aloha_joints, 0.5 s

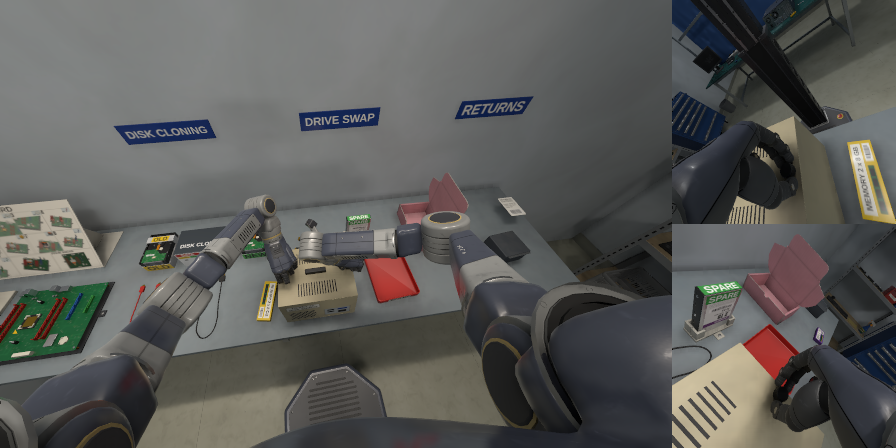R joints 12 59 -103 75 42 -103 149, 450 -113 995, 0 1 -100, 23 -97 -1, 18, tips 15 30 124, 23 64 125, 6 63 125, -10 40 66, -22 39 59. L joints 9 51 -56 41 65 -107 -137, 455 106 995, 0 0 -100, 96 28 0, 18, tips 15 -29 124, 24 -63 125, 7 -63 125, -10 -40 66, -22 -39 59. Torso joints 823. Base. Head -10 52. Camera 109 -13 1677, 60 -11 -79, -17 -98 0
[0.154, 0.885, -0.974, 0.724, 1.138, -1.867, -2.395, 0.19, 0.015, -0.029, 0.124, 0.024, -0.063, 0.125, 0.007, -0.063, 0.125, -0.010, -0.040, 0.066, -0.022, -0.039, 0.059, 0.217, 1.023, -1.795, 1.308, 0.735, -1.793, 2.597, 0.19, 0.015, 0.030, 0.124, 0.023, 0.064, 0.125, 0.006, 0.063, 0.125, -0.010, 0.040, 0.066, -0.022, 0.039, 0.059, 0.823, 0.000, 0.000, 0.000, -0.174, 0.908]

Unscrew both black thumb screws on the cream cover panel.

[0.104, 0.914, -1.011, 0.680, 1.119, -1.894, -2.528, 0.00, 0.016, -0.044, 0.120, 0.022, -0.054, 0.123, 0.005, -0.056, 0.123, -0.010, -0.040, 0.063, -0.021, -0.039, 0.056, 0.172, 0.999, -1.717, 1.218, 0.774, -1.847, 2.681, 0.00, 0.017, 0.053, 0.117, 0.023, 0.053, 0.122, 0.006, 0.053, 0.121, -0.010, 0.040, 0.063, -0.021, 0.039, 0.056, 0.824, 0.000, 0.000, 0.000, -0.173, 0.907]
